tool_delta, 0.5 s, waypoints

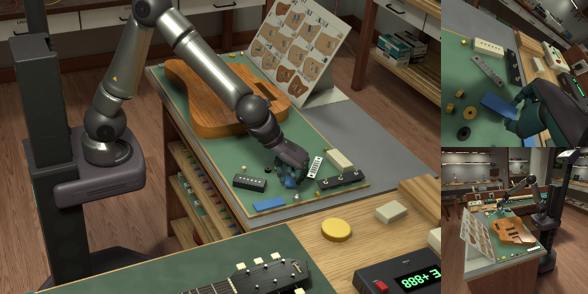R 207 935 1170, 0 100 0, 99 0 -16, 14, tips 15 27 124, 15 67 126, 6 44 69, -10 40 61, -21 40 55. Base. Camera 1831, 1 58 81, 100 -2 0

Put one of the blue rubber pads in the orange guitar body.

R616444444498493442486t500505499i501495499m500500498r500501499l500500500 B500500500
